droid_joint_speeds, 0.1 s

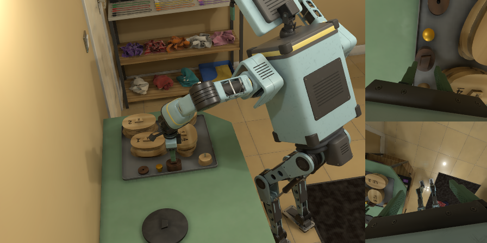R joints 140 19 -77 75 -73 115 -118, 513 -102 462, 0 0 -100, 0 -100 0, 110. L joints 56 116 -74 115 99 -44 54, 229 594 87, 1 -1 -100, 82 -57 1, 42. Torso joints 408. Base. Camera -1004 1352 1395, 66 -44 -61, -60 -79 -8

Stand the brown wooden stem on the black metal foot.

[0.00, 0.00, 0.00, 0.00, 0.00, 0.00, 0.00, 0.00, -0.04, -0.10, -0.08, -0.10, -0.04, 0.11, 0.06, 0.62, 0.000, 0.000, 0.000, 0.00]
